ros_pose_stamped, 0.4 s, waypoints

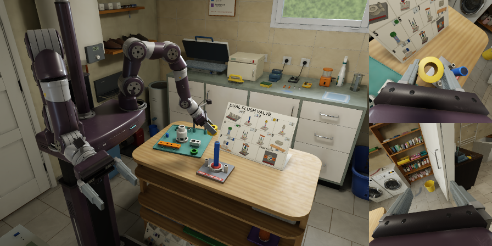R 448 -332 1277, 94 -16 -31, -20 -98 -9, 94. L 346 489 1045, 57 34 -75, 52 -86 0, 55. Base. Camera 874 -706 1746, -45 77 -45, 86 50 -1
right_pose: {position: {x: 0.4477, y: -0.3323, z: 1.2768}, orientation: {x: 0.802, y: -0.110, z: 0.587, w: 0.021}}
right_gripper: {position: 0.0940}
left_pose: {position: {x: 0.3461, y: 0.4891, z: 1.0450}, orientation: {x: -0.901, y: -0.250, z: -0.342, w: 0.096}}
left_gripper: {position: 0.0545}
base: {forward: 0.0000, left: 0.0000, turn_left: 0.000}

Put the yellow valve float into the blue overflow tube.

right_pose: {position: {x: 0.4478, y: -0.3327, z: 1.2767}, orientation: {x: 0.802, y: -0.109, z: 0.587, w: 0.021}}
left_pose: {position: {x: 0.4038, y: 0.4203, z: 1.0721}, orientation: {x: -0.924, y: -0.135, z: -0.355, w: 0.049}}
left_gripper: {position: 0.0448}
base: {forward: 0.0005, left: -0.0001, turn_left: 0.000}
